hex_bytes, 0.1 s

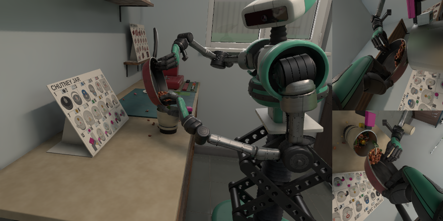R -32 148 1075, -89 39 -24, 40 40 -82, 0, tips 16 40 124, 21 52 126, 4 52 125, -13 55 121, -27 53 108. L -15 280 918, -95 -4 31, -23 75 -61, 0, tips 16 -40 124, 22 -52 126, 4 -52 125, -12 -53 120, -27 -58 109. Base. Camera 1244, 1 32 95, 100 -3 0

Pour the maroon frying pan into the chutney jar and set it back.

7E57898A4800800800FFF8008008008008008008008008008008008008008008007F38138D980F7E9821FFF8008008008008008007FC80E7FC8008008008008008007F57FE7FE
